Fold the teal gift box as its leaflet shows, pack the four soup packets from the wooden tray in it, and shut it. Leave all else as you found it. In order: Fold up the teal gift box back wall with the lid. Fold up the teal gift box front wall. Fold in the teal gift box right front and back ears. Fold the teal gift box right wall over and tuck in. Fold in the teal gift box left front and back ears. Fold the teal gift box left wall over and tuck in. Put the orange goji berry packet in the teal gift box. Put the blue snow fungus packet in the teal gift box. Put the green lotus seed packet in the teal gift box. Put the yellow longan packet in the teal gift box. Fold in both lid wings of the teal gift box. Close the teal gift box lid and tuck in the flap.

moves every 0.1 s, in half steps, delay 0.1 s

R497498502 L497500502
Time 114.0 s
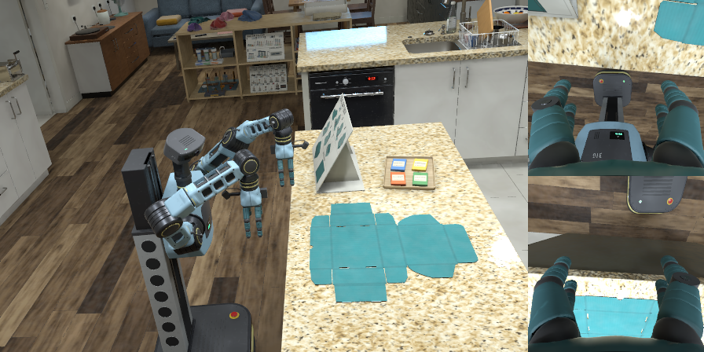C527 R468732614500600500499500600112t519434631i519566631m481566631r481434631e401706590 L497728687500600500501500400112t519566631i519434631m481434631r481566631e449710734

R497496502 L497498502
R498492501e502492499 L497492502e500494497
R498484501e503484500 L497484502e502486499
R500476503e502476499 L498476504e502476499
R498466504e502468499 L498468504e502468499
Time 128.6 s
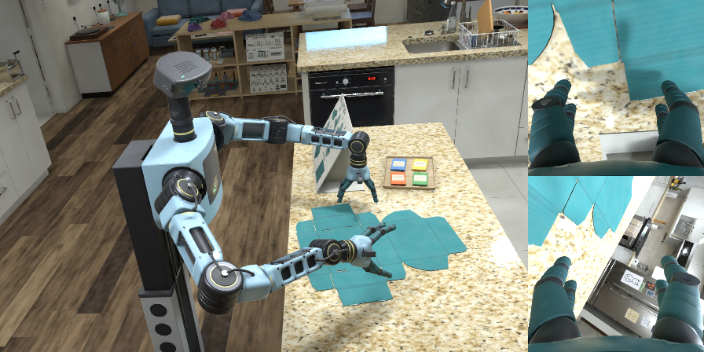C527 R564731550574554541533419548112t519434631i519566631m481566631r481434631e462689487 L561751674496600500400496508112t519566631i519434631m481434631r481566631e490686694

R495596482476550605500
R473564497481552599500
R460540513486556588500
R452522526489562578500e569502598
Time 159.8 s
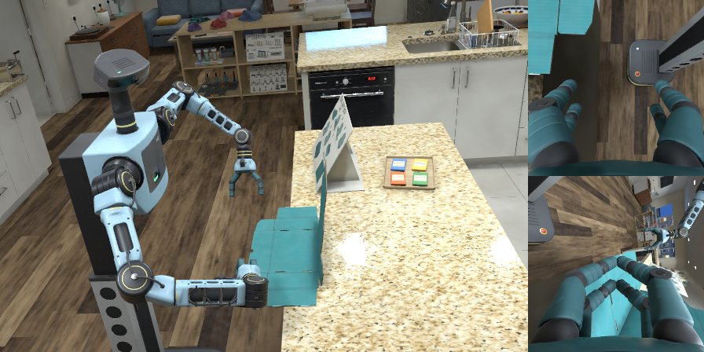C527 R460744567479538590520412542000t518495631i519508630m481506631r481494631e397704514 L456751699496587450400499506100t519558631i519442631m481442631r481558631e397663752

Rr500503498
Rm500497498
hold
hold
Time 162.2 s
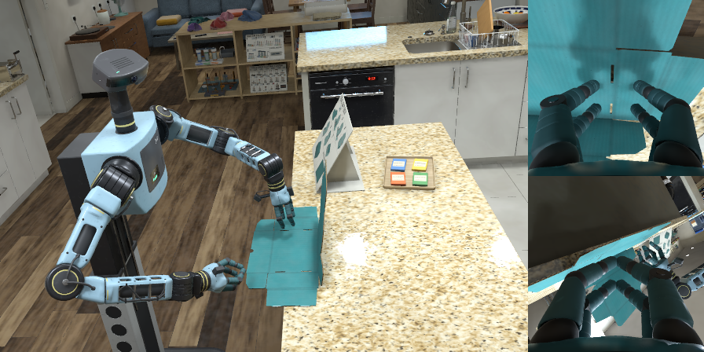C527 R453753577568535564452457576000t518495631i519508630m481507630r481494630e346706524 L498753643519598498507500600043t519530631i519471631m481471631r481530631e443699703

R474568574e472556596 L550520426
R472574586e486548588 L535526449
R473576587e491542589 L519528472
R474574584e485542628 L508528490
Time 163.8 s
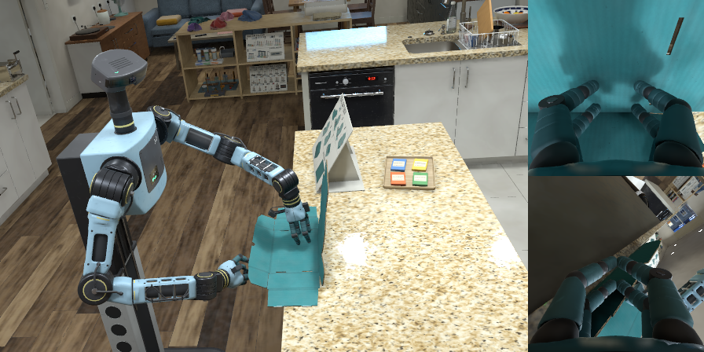C527 R460762597544534583455429553000t518495631i519508630m481507630r481494630e364724537 L507759630520598499508500600044t518530631i519471630m481470631r481530631e446699688

R530452501552490549500 Li500498502
R533456501552498549500 Lt501499502
R537458501552506549500 L498522504
R540462501549514549500i500496499m500496499
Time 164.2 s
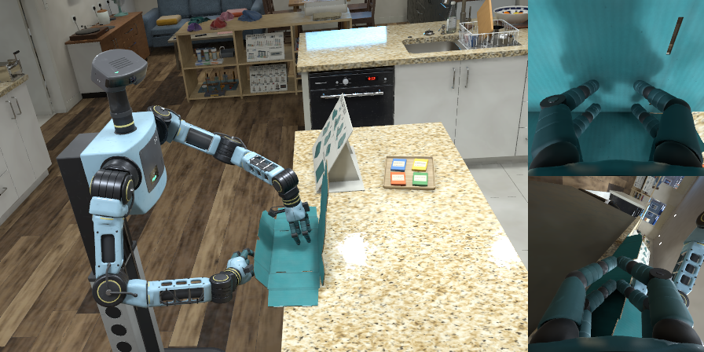C527 R464754598532520592475407529000t518495631i519508630m481507630r481494630e373726538 L507759630521598498509500600043t519530631i519470631m481470631r481530631e446699688

R542468500543520551500 Lt500500501
R540472501533528555500m500497499
R540476501523532557500 Lt500501500
R538480502514534558500
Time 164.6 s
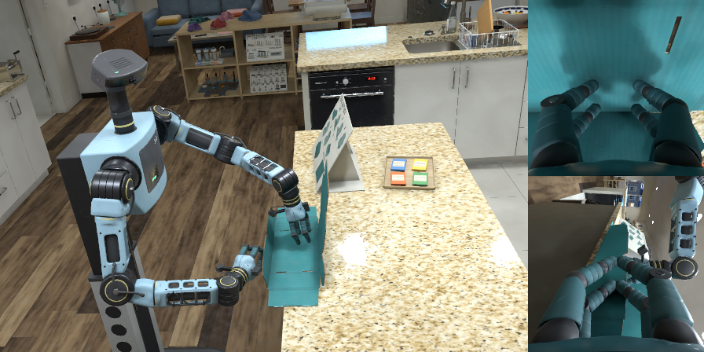C527 R470749598538510592506401509000t518495631i519508631m481505630r481493630e375727540 L507759630521598499509500600043t519529632i519470632m481470631r481530631e446699688

R539486504508536560500i500496498
R539490504504536561500
R539494504499536562500
R539496504496534561500
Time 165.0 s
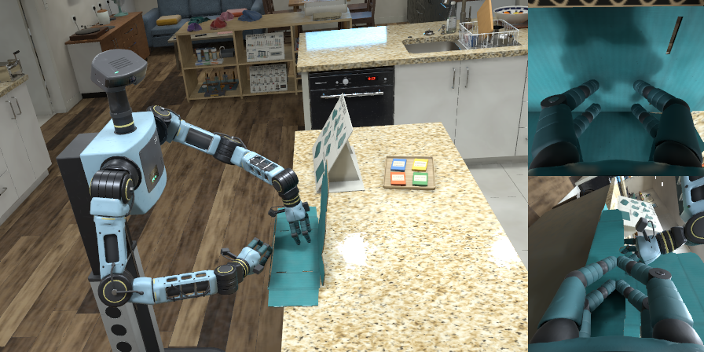C527 R476747598550522584540408500000t518495631i519508631m481506630r481493630e376724535 L507759630521598498509500600043t519530631i519470631m481470631r481530631e446699688

R539500504494532561500m500498499
R539504504492530559500 Li500498500
R537506504489528557500
R534510503486526554500 Li500497500
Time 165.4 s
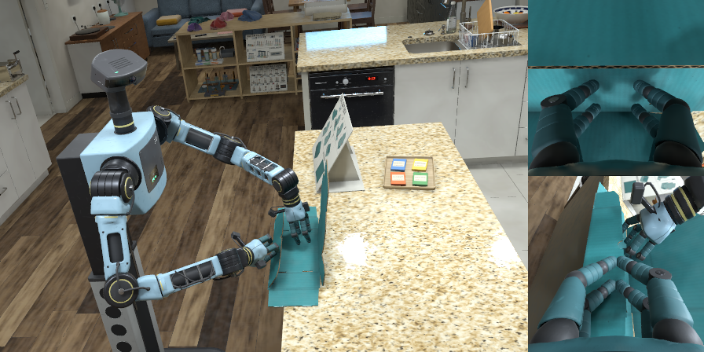C527 R482748599553542574568426494000t518495631i519508630m481506630r481493630e383722530 L507759630521598498509500600043t519530631i519470631m481470631r481530631e446699688

R531512503487524551500
R528512502486522549500 Lt500501501
R523514501488518538500 Li500498501
R517518500
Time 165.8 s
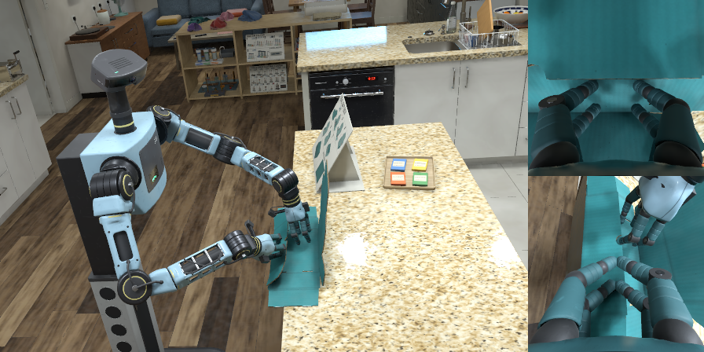C527 R486749599547562563584447489000t518495631i519508630m481505629r481492630e393722533 L507759630521598499509500600044t518529631i519469631m481470631r481530631e446699688

R512520499t500501499r500504498
Rr500504498 Lt500503500
Rm500500501 Li500499501
hold
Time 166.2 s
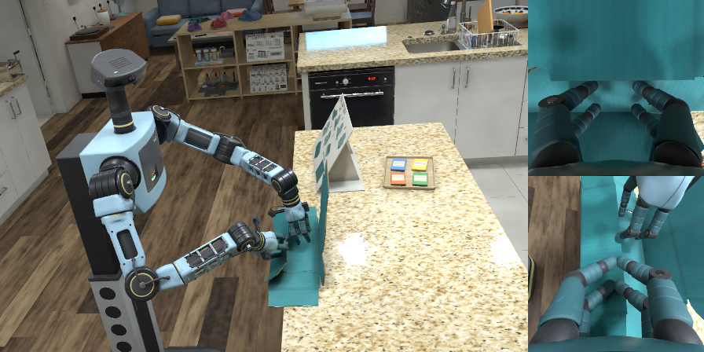C527 R487749599546566560587452487000t518494630i519507630m481504628r481492630e394722534 L507759630521598498509500600044t518529631i519469631m481470631r481530631e446699688

Rr500503498 Lt501503501
Rm500501500
Li500499502
Ri500497499 Lt501503502
Rt500502499r500503499
hold
Lt501504501
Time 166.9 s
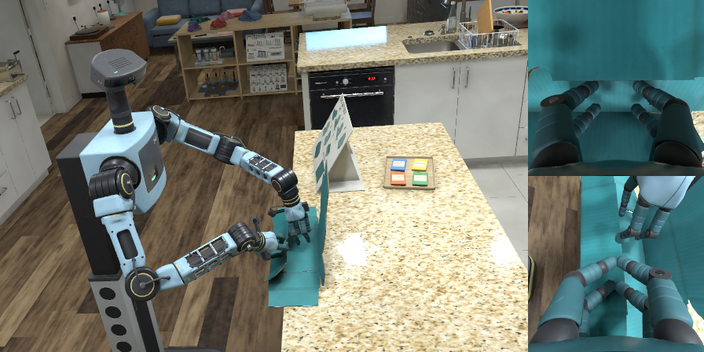C527 R487750600546566560587452487000t518494630i519508630m481505627r481492630e394722534 L507759630521598498509500600043t518530631i519470631m481470631r481530631e446699688

hold
hold
hold
Li500499500
hold
Lt502504500
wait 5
Lt501503501
hold
Lt500503502
hold
Li500499501
hold
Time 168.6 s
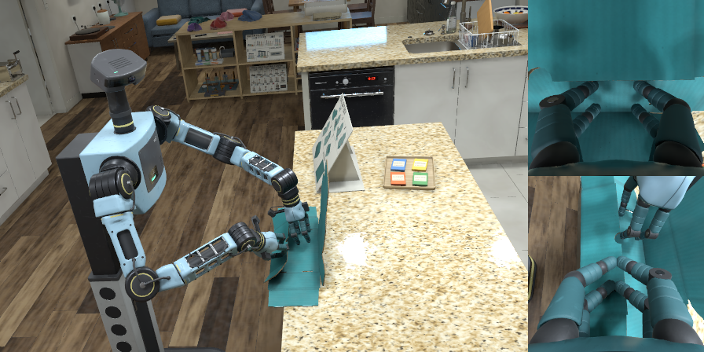C527 R487750600546566560587452487000t518494630i519508630m481505627r481492630e394722534 L507759630521598498509500600044t519530631i519470631m481470631r481530631e446699688

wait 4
Rr500503499 Lt500504501
hold
hold
hold
Rt500502499 Lt501504500
hold
hold
hold
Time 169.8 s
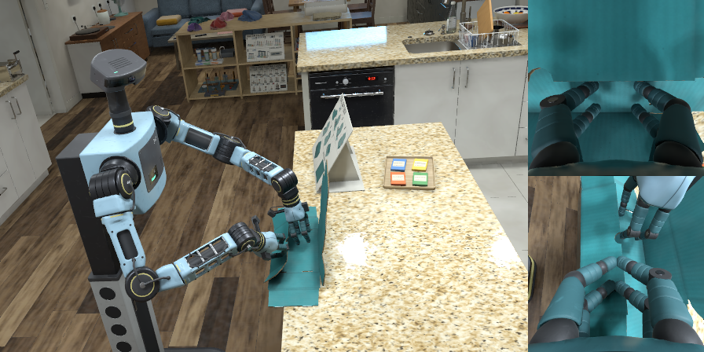C527 R487750600546566560587452487000t518494630i519508630m481505627r481492630e394722534 L507759630521598498509500600044t519530631i519470631m481470631r481530631e446699688

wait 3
Ri500496498
hold
Lt501503501
Ri500496499
hold
hold
Lt500503502
hold
hold
Ri500497498
Lt501504501
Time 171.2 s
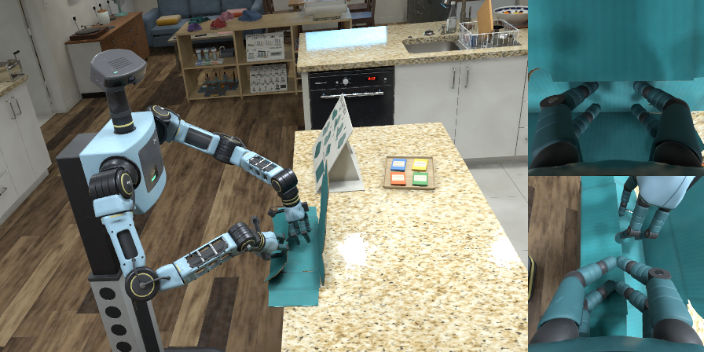C527 R487750600546566560587452487000t518494630i519507630m481505627r481492630e394722534 L507759630521598498509500600044t518530632i519470631m481470631r481530631e446699688

hold
hold
hold
hold
hold
hold
Lt501504500
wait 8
Lt501503501
hold
hold
Li500498500
hold
hold
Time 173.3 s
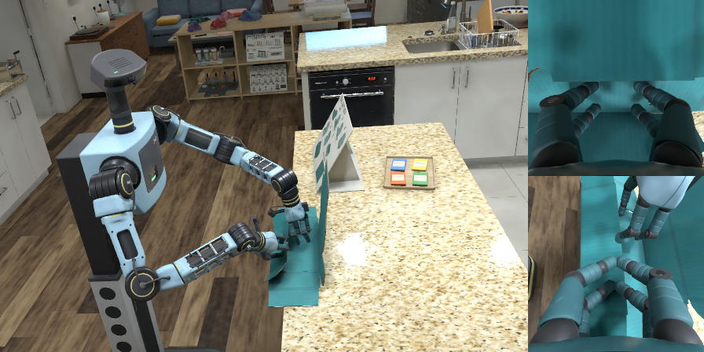C527 R487750600546566560587452487000t518494630i519507630m481505627r481492630e394722534 L507759630521598498510500600044t519530631i519470631m481470631r481530631e446699688

Lt501503502
R498512497501498502500 Li500499501
R479498498502498499500
R457486501502496496500m500500501
R437478505m500499501r500503499 Lt500504501i500499501
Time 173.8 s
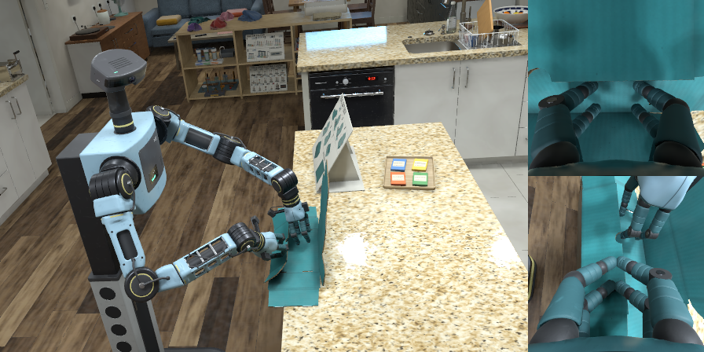C527 R485749599546566560586451487000t518494630i519507630m481506628r481492630e391722533 L507759630521598499510499600044t519530631i519470631m481470631r481530631e446699688

R427478507
R427484504501498504500r500503499
R437488498499496513500m500498500
R454488486494496526500t500497501i500503501m500505502r500496502
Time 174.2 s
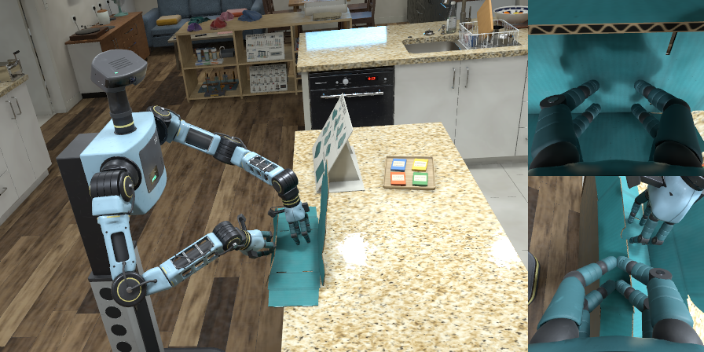C527 R474746599546565561586451488000t518494630i519507630m481506629r481493630e383721528 L507759630520598499510499600044t519531631i519471631m481470631r481530631e446699688

R472486473489494540500t500500501i500499501m500504502r500497502
R486484463485494552500m500503501 Lt500502500i500497501
R498480455482492561500m500500501r500500501
R503478452480492565500t500502500i500497500m500498500r500502500
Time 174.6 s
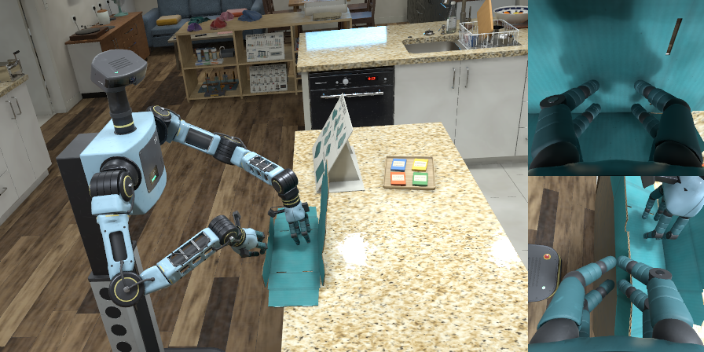C527 R469744594529577557595470492000t518493631i519508631m481510631r481490631e391718526 L507759630520598499509499600044t519531631i519471631m481470631r481530631e446699688

R506476449479492564500t500490500i500509500m500509500r500492500 Lt500501501i500496502
R513478445477494555500t500479500i500521500m500521500r500480500
R522484441475498542500t500469500i500532500m500532500r500469500
R533490435471504525500t500463500i500538500m500537500r500463500
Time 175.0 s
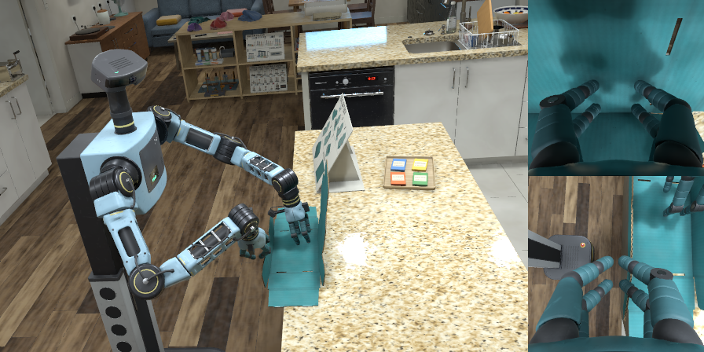C527 R470741585500588548600501496022t518480632i519519632m481520631r481480632e406712527 L507759630520598498510500600044t519531631i519470631m481470631r481530631e446699688

R545498432469508507500t500461499i500540499m500540499r500460499 Lt500501501
R554502428465512492500t500471499i500531499m500531499r500469499
R553506433466512487500t500483498
R538506454475510488500m500508499
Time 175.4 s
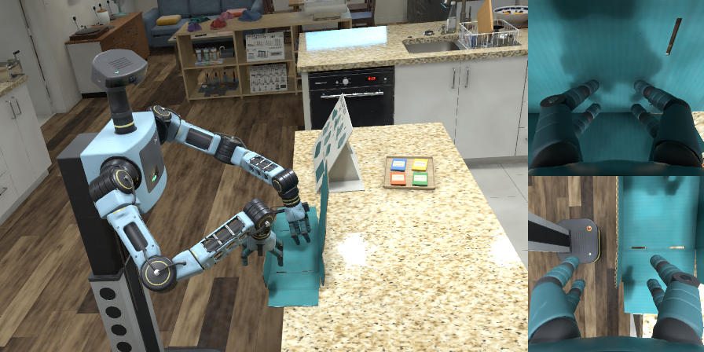C527 R477740574498595532599505491107t518438631i519561632m481562632r481438632e412708526 L507759630520598498510500600044t519530631i519470631m481470631r481530631e446699688

R520504476t500498500i500503499r500498499
R509502491495502496500 Li500496501
hold
Lt500500501
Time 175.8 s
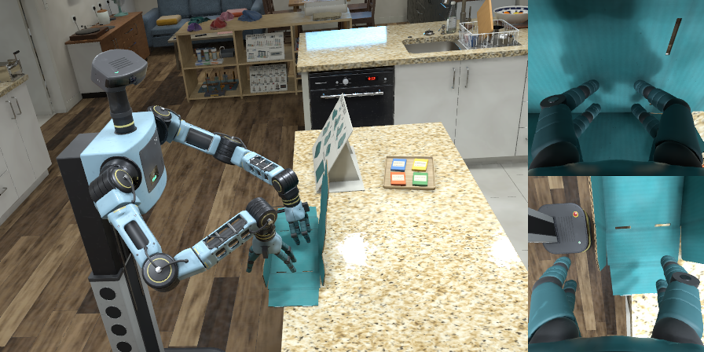C527 R481741569503597524599500487112t518434631i519566631m481567631r481434631e412707525 L507759630520598498510500600044t519530631i519470631m481470631r481530631e446699688

hold
Li500496501
R502500503
R505502507
R506502505
hold
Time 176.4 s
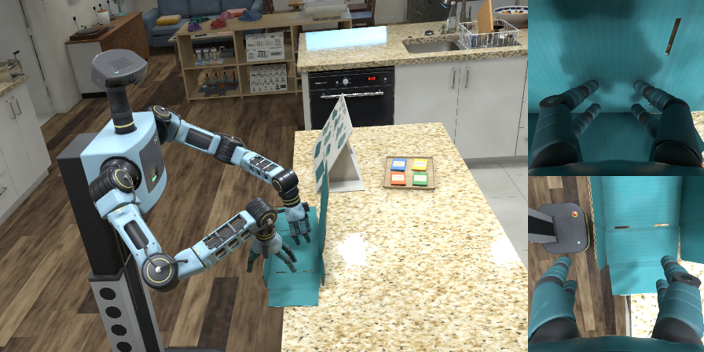C527 R481741569503597524599500488112t518434631i519566631m481567631r481434631e412707525 L507759630520598498510500600044t519530631i519470631m481470631r481530631e446699688

hold
R502500503
hold
Lt500501500
hold
Re503478481
